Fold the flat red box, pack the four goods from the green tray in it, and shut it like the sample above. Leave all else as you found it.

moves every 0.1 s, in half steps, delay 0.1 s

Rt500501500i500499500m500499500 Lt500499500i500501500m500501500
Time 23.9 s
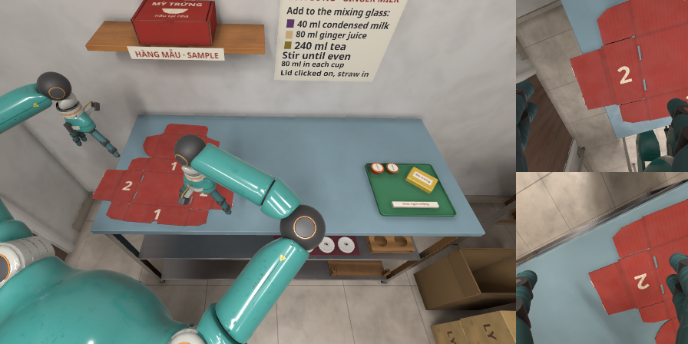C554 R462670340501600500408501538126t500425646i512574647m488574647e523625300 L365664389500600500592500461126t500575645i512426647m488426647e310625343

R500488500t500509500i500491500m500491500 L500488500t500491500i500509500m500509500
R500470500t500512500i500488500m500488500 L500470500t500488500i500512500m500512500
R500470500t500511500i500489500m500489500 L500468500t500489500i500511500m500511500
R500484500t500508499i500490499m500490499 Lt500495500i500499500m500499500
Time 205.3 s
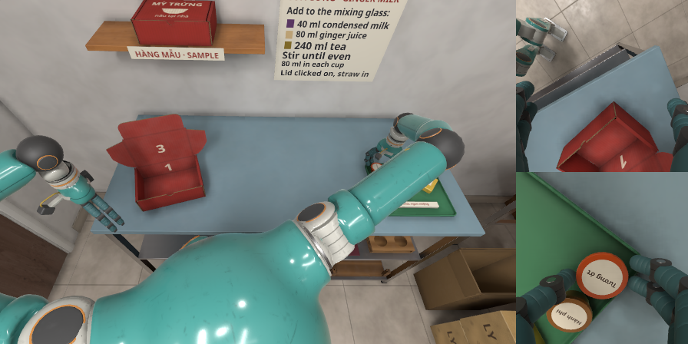C554 R622702400500600500436500577050t500466645i512534647m488533647e600606339 L391658326500600499416501555126t500575646i512426646m488426647e347607267

Rt500499500i500495500m500499500
Rt500499500i500495500
Rt500502500i500499500m500498500
Rt500507499i500498499m500496499
Rt500511498i500496499m500494499
Rt500511498i500494499m500493499
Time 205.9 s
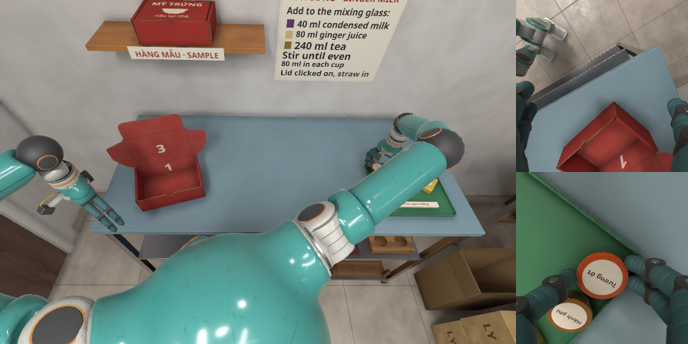C554 R622702400500600500436500577045t500469646i512530647m488531647e600606339 L391658326500600499416500555126t500575646i512426646m488426647e347607267

Rm500492499
Ri500493499
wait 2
R496456501500498500500
R487414500500496500500
R456422494500490500500
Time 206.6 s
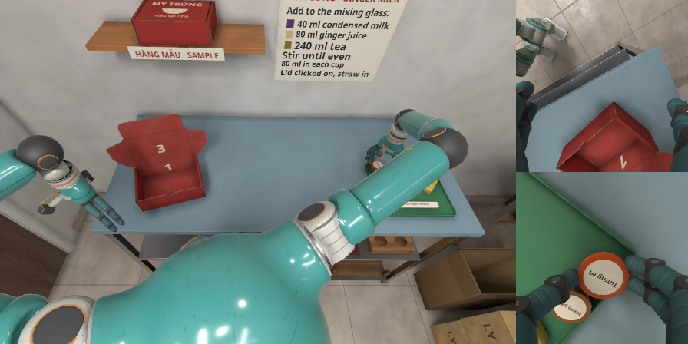C554 R621695400500600500435500576044t500470645i512530647m488531647e601605338 L391658326500600499416501555126t500575646i512426646m488426647e347607267

R418452492499482502500
R401476493500476500500
R397488494500476500500
R395492493499476502500
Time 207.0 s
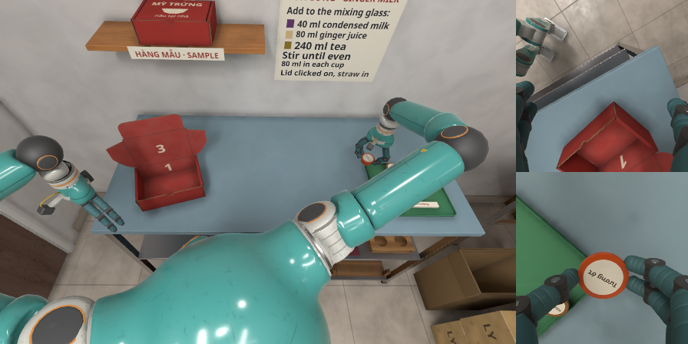C554 R604686398501600500425500566044t500470645i512530647m488531647e601597331 L391659326500600499416501555126t500575646i512426646m488426647e347607267

R393492493499474502500e502504501
R393492493500476500500
R393492493500476500500
R394494491497476501500
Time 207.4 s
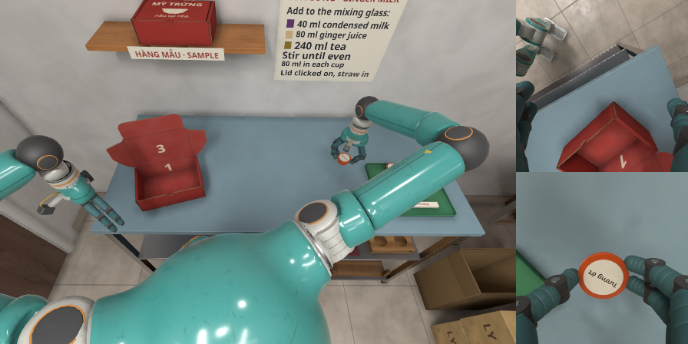C554 R580684397501600501414500551044t500470645i512530647m488531647e601597330 L391658326500600499416500555126t500575646i512426646m488426647e347606267

R393492493499474502500
R393492493499474502500
R393492493499476502500
R393492493500476500500
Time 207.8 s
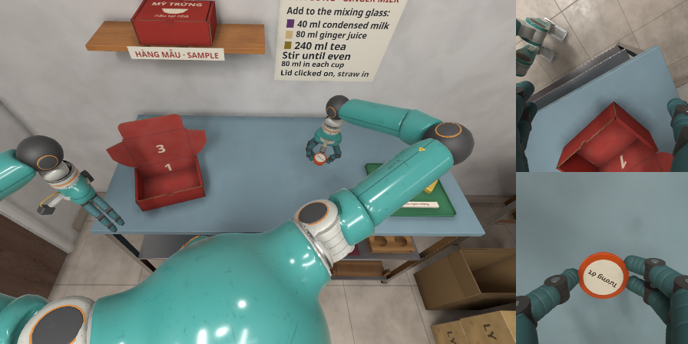C554 R556682395500600500406500533044t500470645i512530647m488531647e599600337 L391658326500600499416500555126t500575646i512426646m488426647e347607267

R394492491500476500500
R394492491499476502500
R393492493499474502500
R396492491500474500500e451528566
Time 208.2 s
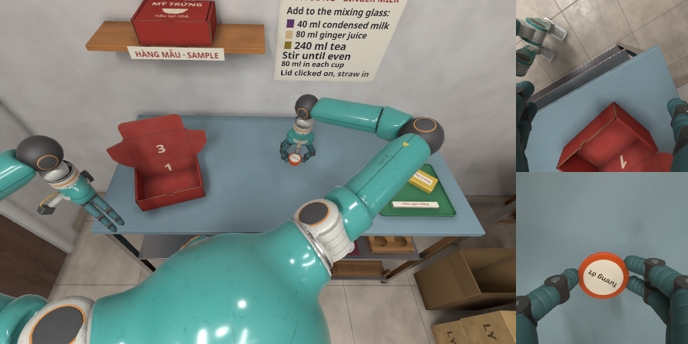C554 R533680393500600500401500515044t500470645i512530647m488531647e594607348 L391658326500600499416500555126t500575646i512426646m488426647e347607267

R394492491500476500500e442522563
R393492493499476502500
R395492493499476502500
R394492491500476500500
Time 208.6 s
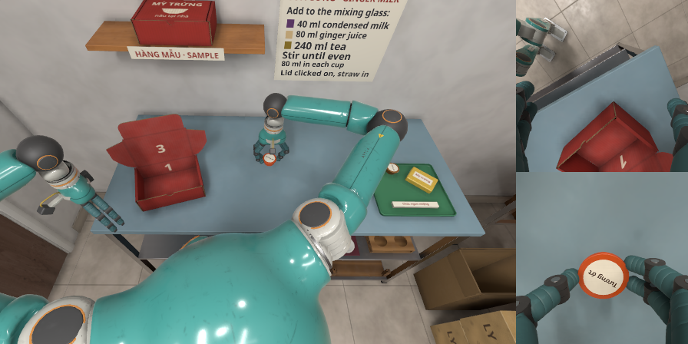C554 R510679391500600500400500496044t500470645i512530647m488531647e581613362 L391658326500600499416500555126t500575646i512426646m488426647e347607267

R394492491500476500500
R396492491500476500500
R396492491502478501500
R395494487502484501500
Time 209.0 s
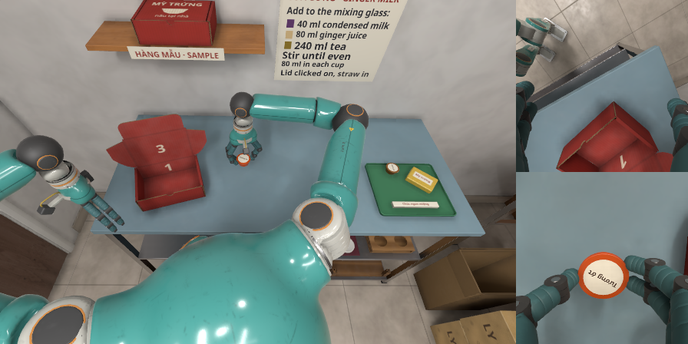C554 R486677389500600500403500477044t500470645i512530647m488531647e562618374 L391658326500600499416500555126t500575646i512426646m488426647e347607267

R394498484499490502500e400504524
R394500483
R394498483500498500500
R397500486
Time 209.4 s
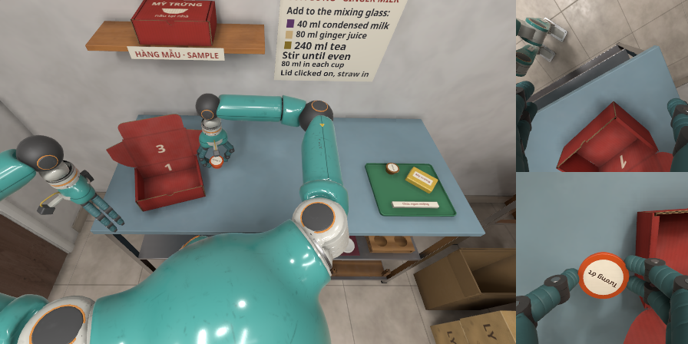C554 R462676385500600500404500471044t500470645i512530647m488531647e540620379 L391658326500600499416500555126t500575646i512426646m488426647e347607267

R396502491
R395502500
R399506507
R415528508
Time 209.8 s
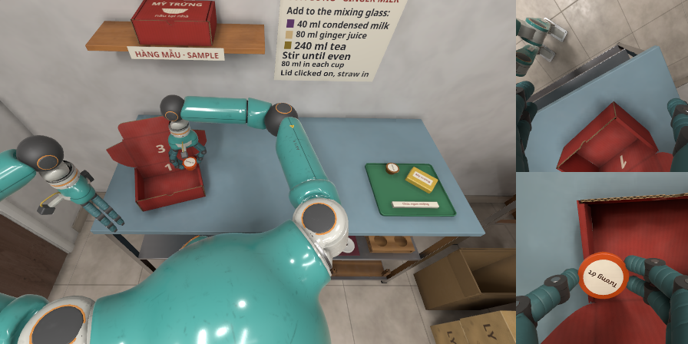C554 R439677384500600499404500471044t500470645i512530647m488531647e516622378 L391658326500600499416500555126t500575646i512426646m488426647e347607267

R437550507
R467554504e468522488
R491548503
R499544504
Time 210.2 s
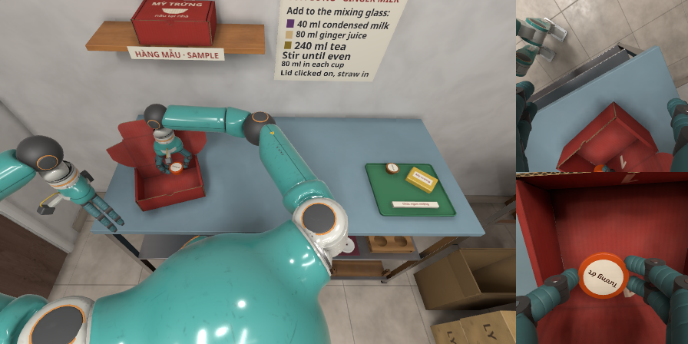C554 R428687385500600500404500471044t500470645i512530647m488531647e501626373 L391658326500600499416500555126t500575646i512426646m488426647e347607267

R501544504
R499542510
R496540511
R498532508
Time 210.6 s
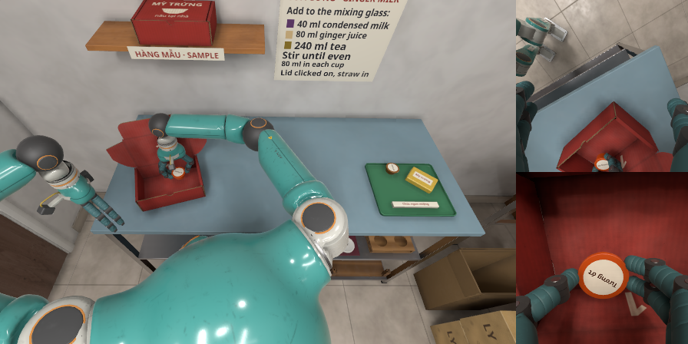C554 R427696387500600500404500471044t500470645i512530647m488531647e501631373 L391658326500600499416500555126t500575646i512426646m488426647e347607267

R499522502
R500514500
hold
hold
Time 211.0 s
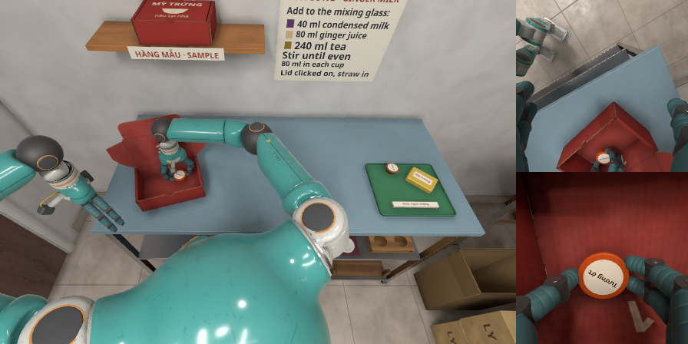C554 R427701387500600500404500471044t500470645i512530647m488531647e500634372 L391658326500600499416500555126t500575646i512426646m488426647e347607267

hold
R502500501
R502504501
R500508500
R500508500
R500504500
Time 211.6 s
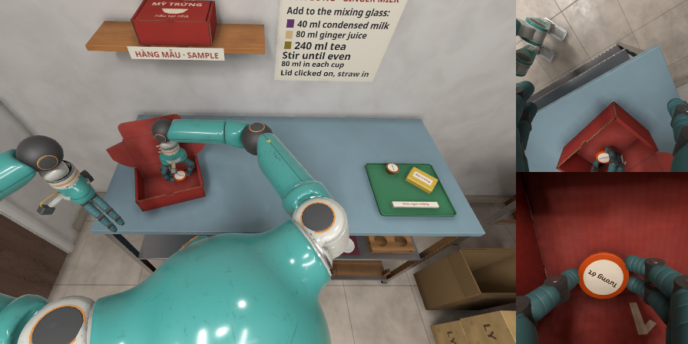C554 R427702387500600500404500471044t500470645i512530647m488531647e500635372 L391658326500600499416500555126t500575646i512426646m488426647e347607267

R500502500
hold
hold
Rt500507499i500495499m500494499
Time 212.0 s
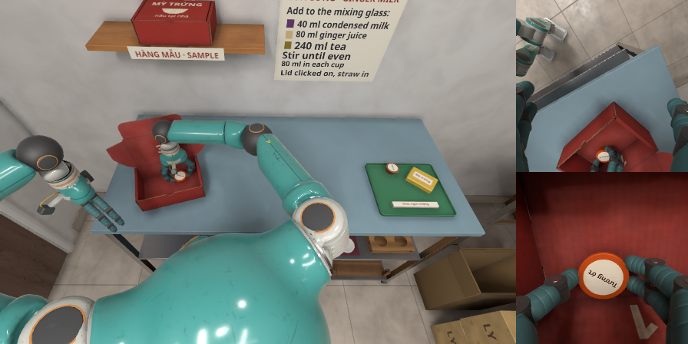C554 R427702387500600500404500471044t500470645i512530647m488531647e500635372 L391658326500600499416500555126t500575646i512426646m488426647e347607267

Rt500502500i500498500m500498500
Rt500499500i500501500m500501500
Rt500498500i500502500m500502500
Rt500497500i500504500m500504500
Rt500496500i500505500m500504500
Rt500491500i500509500m500508500
Rt500493500i500507500m500506500
hold
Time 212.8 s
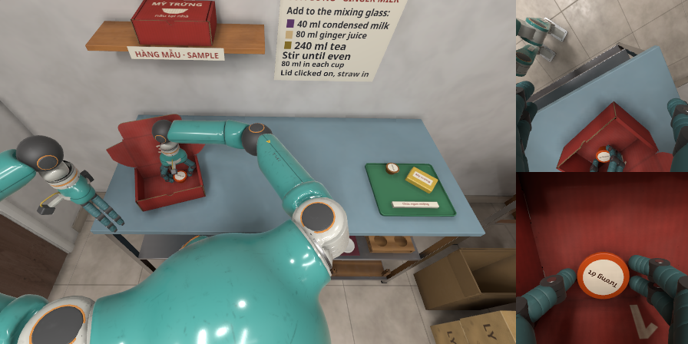C554 R427702387500600500404500471055t500464646i512535647m488536647e500635372 L391658326500600499416501555126t500575646i512426646m488426647e347607267

hold
hold
hold
R501454498t500496500i500504500m500504500
R503408497e509446511
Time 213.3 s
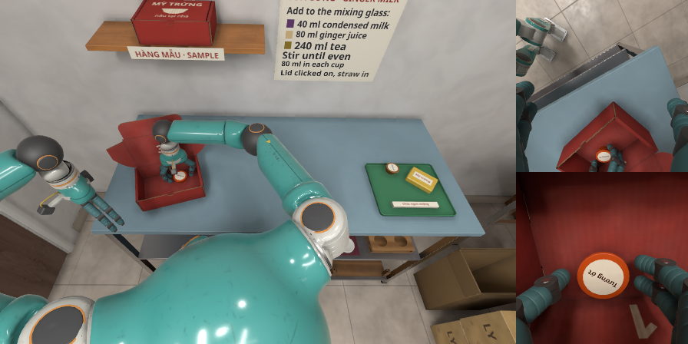C554 R427702387500600500404500471064t500459646i512540647m488540647e500635372 L391658326500600499416500555126t500575646i512426646m488426647e347607267

R516394495
R537410491
R566436492
R591464492
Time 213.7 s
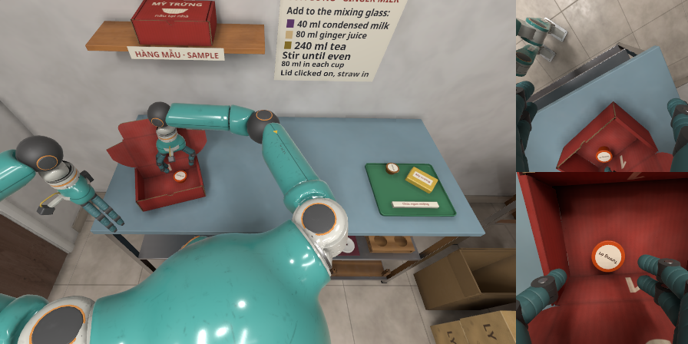C554 R431682386500600500404500471071t500456646i512543647m488544647e505624375 L391659326500600499416501554126t500575646i512426646m488426647e347607267

R606482492
R607486493e606486511
R605492494e604486502
R606496497498502499500e604490496
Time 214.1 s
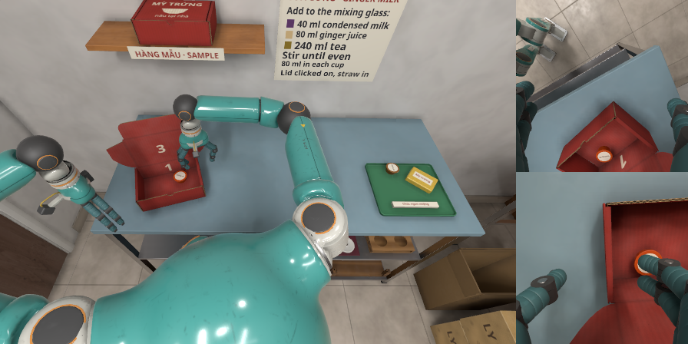C554 R453676384499600500404500471071t500456646i512543647m488544647e528621379 L391658326500600499416501555126t500575646i512426646m488426647e347607267

R607502501498506499500e602494489
R605506507499506497500e600492482
R606504509501506498500
R606508509500506500500
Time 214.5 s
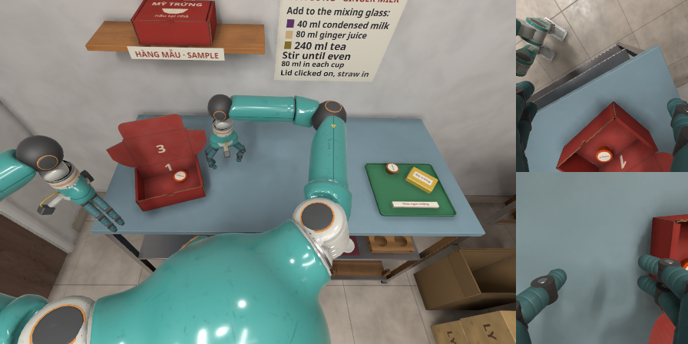C554 R477676385500600500404500474071t500456646i512543647m488544647e551619377 L391658326500600499416501555126t500575646i512426646m488426647e347607267

R606508511498506499500
R606508511498508499500
R606508511500508500500
R604508509501506498500
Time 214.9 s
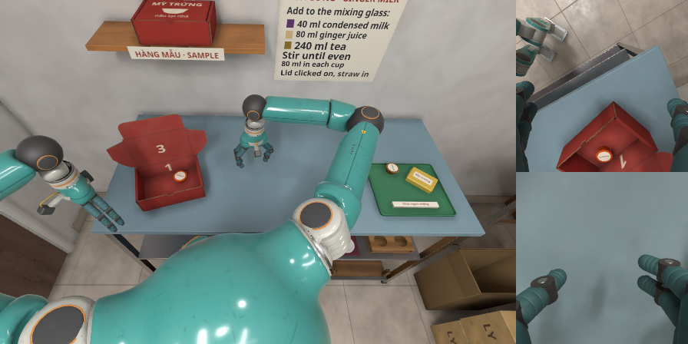C554 R500678387499600500402499479071t500456646i512543647m488544647e573616368 L391658326500600499416501555126t500575646i512426646m488426647e347607267

R606508509501506498500
R608508512500506500500
R606508511500506500500
R606508511500508500500
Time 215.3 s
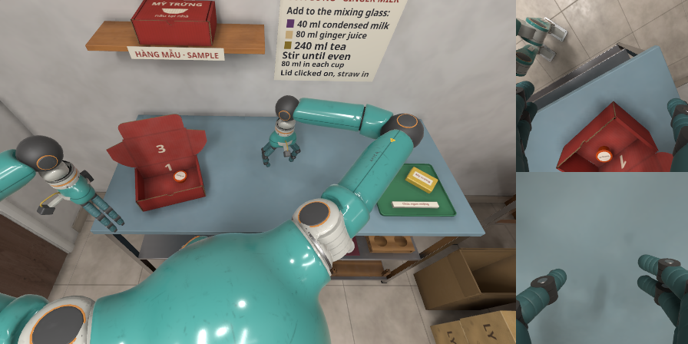C554 R524679389499600500401500484071t500456646i512543647m488544647e589610354 L391658326500600499416501555126t500575646i512426646m488426647e347607267

R608508510501508498500
R606508509501506498500
R606508511500506500500
R606508511500508500500
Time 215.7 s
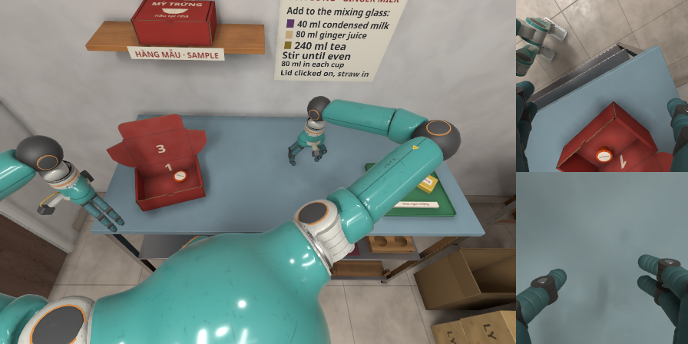C554 R547681392500600500401500489071t500456646i512543647m488544647e598602340 L391658326500600499416501555126t500575646i512426646m488426647e347607267

R606508509501508498500
R608510510501506498500
R606508509500506500500e508492475
R606508509500506500500
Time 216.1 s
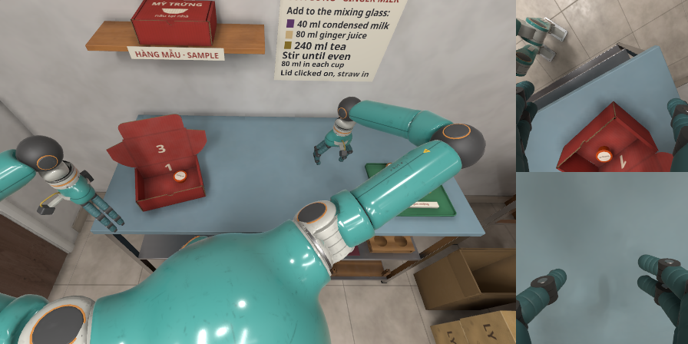C554 R571683394500600500400500494071t500456646i512543647m488544647e601596331 L391658326500600499416501555126t500575646i512426646m488426647e347607267

R606508511501506498500
R608508510499508497500
R606508509501508498500
R604508509501506498500
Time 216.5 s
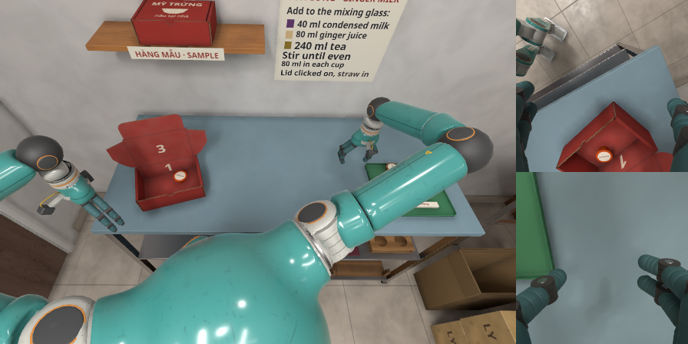C554 R595685396500600500400500500071t500456646i512543647m488544647e602596329 L391658326500600499416500555126t500575646i512426646m488426647e347607267

R606508509500506500500
R606508509500506500500
R604508510501506498500
R602508510501508498500
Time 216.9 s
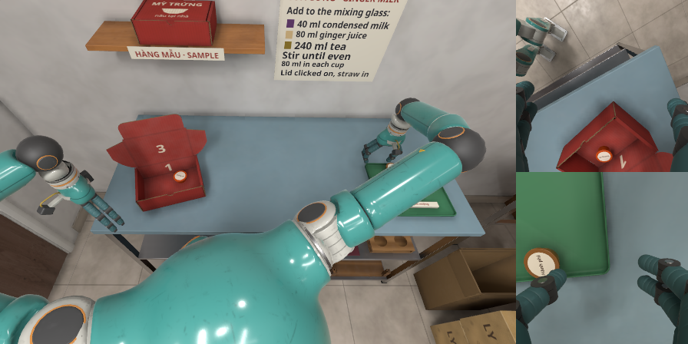C554 R618686399499600500400499504071t500456646i512543647m488544647e601599332 L391658326500600499416500555126t500575646i512426646m488426647e347607267

R582506508
R557504506501504498500
R528502503
hold
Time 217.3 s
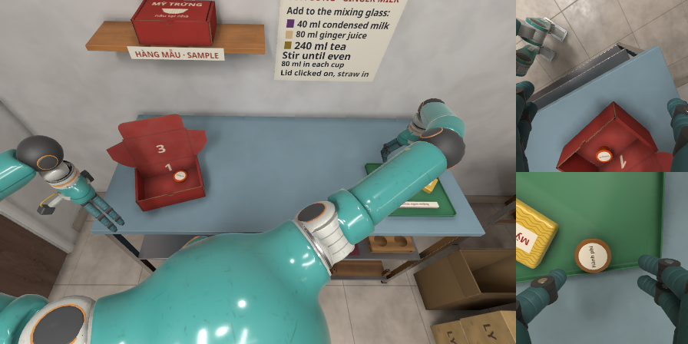C554 R636688401499600500400499509071t500456646i512543647m488544647e600607339 L391658326500600499416500555126t500575646i512426646m488426647e347607267

hold
hold
R503524499
R503550497
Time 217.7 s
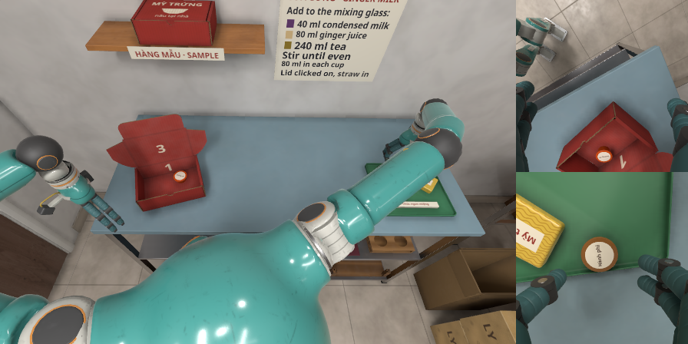C554 R637688401500600500400500509071t500456646i512543647m488544647e600607340 L391658326500600499416500555126t500575646i512426646m488426647e347607267

R503560497
R503556499
R500544500
R500530500
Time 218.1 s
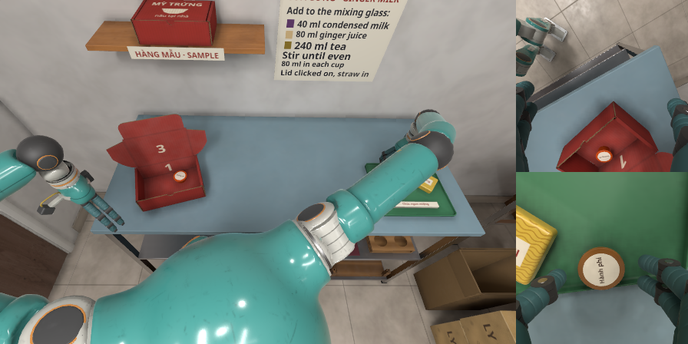C554 R638700400500600500400500509071t500456646i512543647m488544647e599613343 L391658326500600499416501555126t500575646i512426646m488426647e347607267

R500516500
hold
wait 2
Rt500505500i500495500m500496500
hold
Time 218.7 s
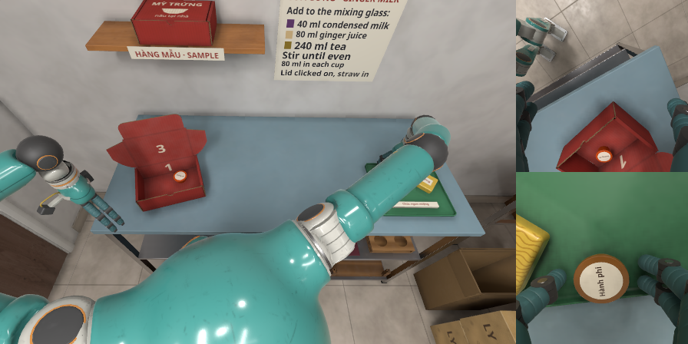C554 R638704400500600500400500509071t500456646i512543647m488544647e599615344 L391658326500600499416500555126t500575646i512426646m488426647e347607267

Rm500495500
Rt500505500i500495500m500495500
Rt500505500i500495500m500495500
Rt500505500i500495500m500495500
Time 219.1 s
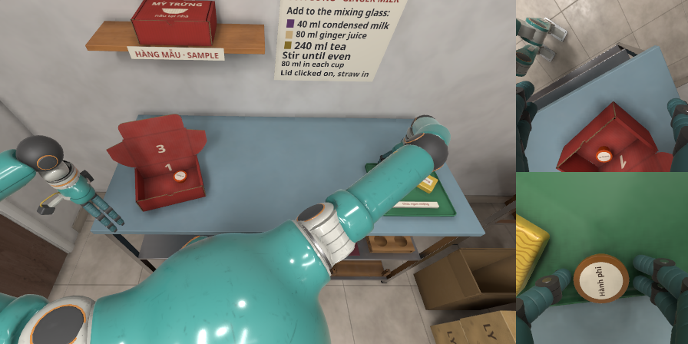C554 R638704400500600500400500509060t500461646i512538647m488538647e599615344 L391658326500600499416500555126t500575646i512426646m488426647e347607267

Rt500505500i500495500m500495500
Rt500505500i500495500m500494500
Rt500506500i500495500m500494500
Rt500506500i500494500m500494500
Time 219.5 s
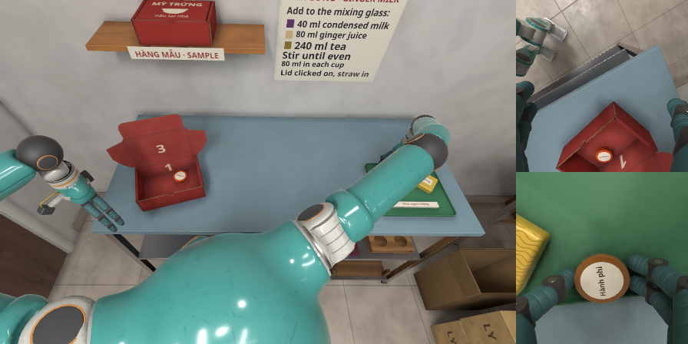C554 R638704400500600500400500509048t500467646i512532647m488533647e599615344 L391658326500600499416500555126t500575646i512426646m488426647e347607267

Rt500506500i500494500m500494500
Rt500501499i500499499m500498499
Rt500505499i500497499m500496499
Rt500508497i500495498m500494498
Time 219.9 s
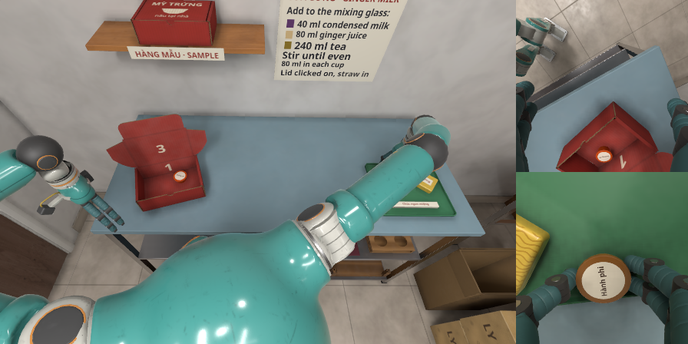C554 R638704400500600500400500509043t500469646i512529647m488530647e599615344 L391658326500600499416500555126t500575646i512426646m488426647e347607267

Rt500511497i500493498m500493498
Rm500492498
Rt500509498i500493499
hold
hold
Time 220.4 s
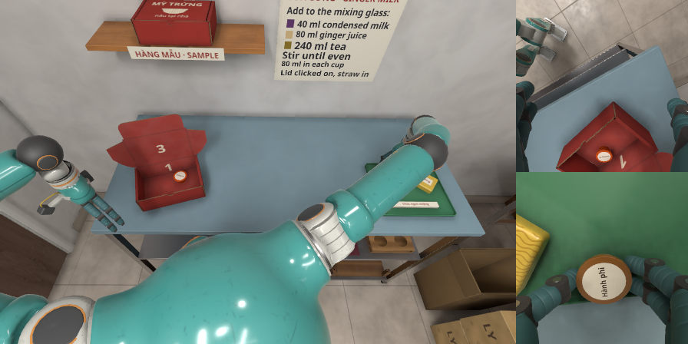C554 R638704400500600500400500509041t500471645i512529646m488530647e599615344 L391658326500600499416500555126t500575646i512426646m488426647e347607267

R498454499
R490410499
R459414495500496500500
R424446494500494500500
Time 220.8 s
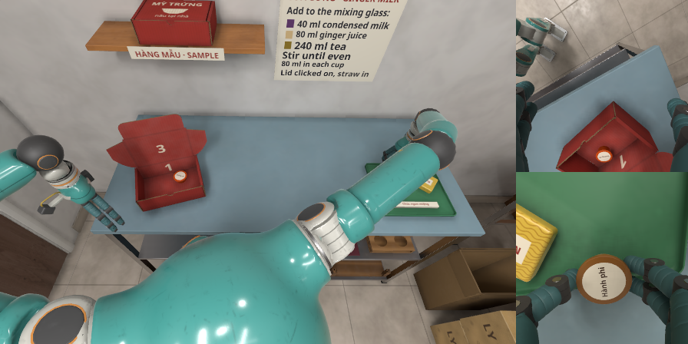C554 R637694400500600500400500509041t500471645i512529646m488530647e600609341 L391658326500600499416500555126t500575646i512426646m488426647e347607267

R403472496500494500500
R394486495499492502500
R391492492499492502500e506482475
R389492491499492502500
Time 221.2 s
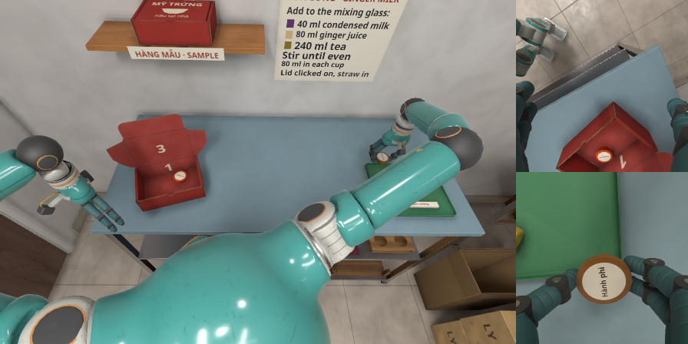C554 R617686399500600500400500504041t500471645i512529646m488530647e601598332 L391659326500600499416501555126t500575646i512426646m488426647e347607267

R391492494499492502500
R391494492497494501500
R391494494499494502500
R392494495499492502500
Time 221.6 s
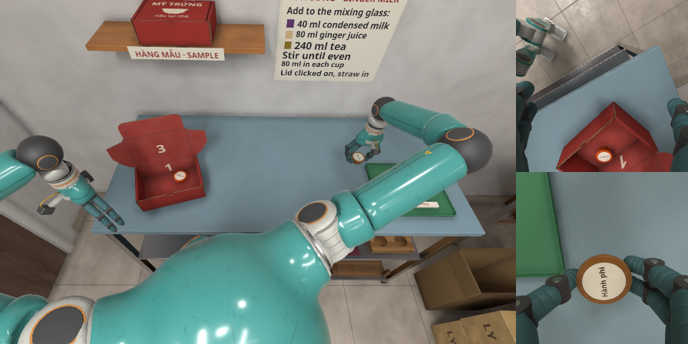C554 R593684397500600500400500498041t500471645i512529646m488530647e602596329 L391658326500600499416501555126t500575646i512426646m488426647e347607267

R391492492499492502500
R391492492500492500500
R393494493500492500500
R391494494499492502500
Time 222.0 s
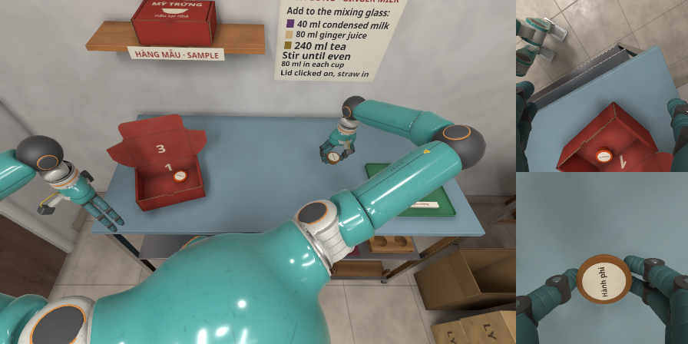C554 R569683395501600500400501492041t500471645i512529647m488530647e601598333 L391658326500600499416500555126t500575646i512426646m488426647e347607267

R391492492499494502500
R391492492499494502500
R391494492499492502500
R391494492500492500500
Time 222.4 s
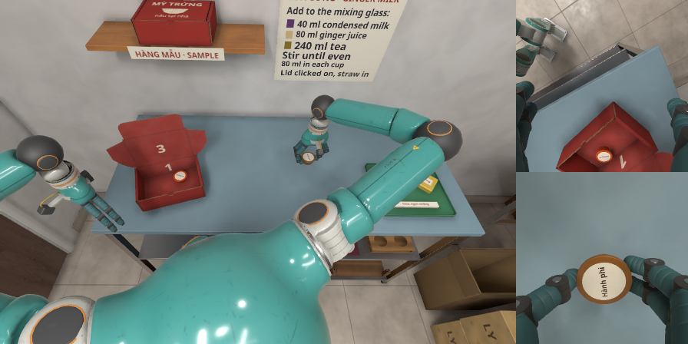C554 R545681393500600500401500487041t500471645i512529647m488530647e597604343 L391658326500600499416500555126t500575646i512426646m488426647e347607267

R391492492500492500500e452530564
R393492493499492502500e441526567
R391492492499492502500e437526564
R393494493499492502500
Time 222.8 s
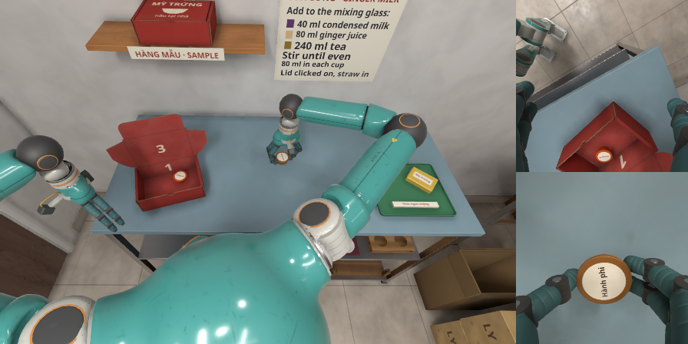C554 R521679391500600500402500481041t500471645i512529647m488530647e587611357 L391658326500600499416500555126t500575646i512426646m488426647e347607267

R392492495500492500500
R391494492498492499500
R391492492500494500500
R394492491502494501500
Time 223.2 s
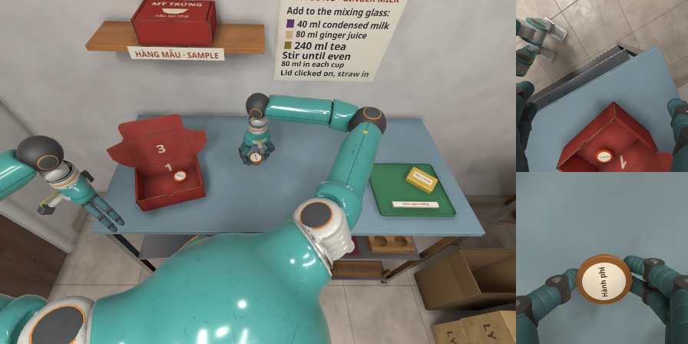C554 R497678390500600500403500475041t500471645i512529647m488530647e569617370 L391659326500600499416501555126t500575646i512426646m488426647e347606267

R394494483499494502500e407508533
R397496475499496502500e405504526
R400498465e405506520
R400500459e403506513
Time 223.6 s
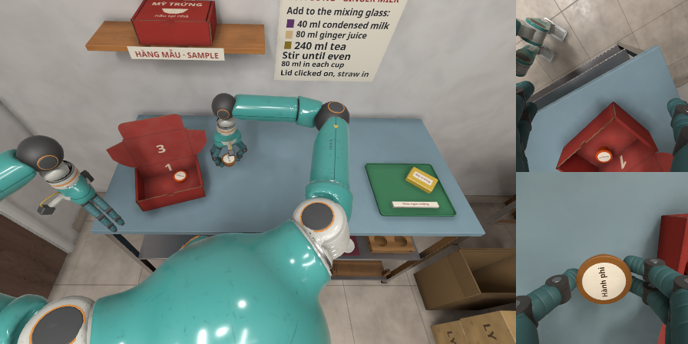C554 R474677386500600500404500471041t500471645i512529647m488530647e548620378 L391659326500600499416500555126t500575646i512426646m488426647e347607267

R399500461
R397500467
R396502477
R397506488
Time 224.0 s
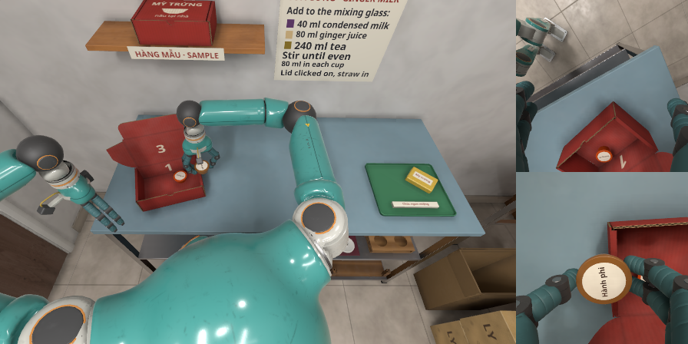C554 R451677377500600500404500471041t500471645i512529647m488530647e525621379 L391658326500600499416500555126t500575646i512426646m488426647e347607267

R411528494
R434552496
R466560500
R492556499
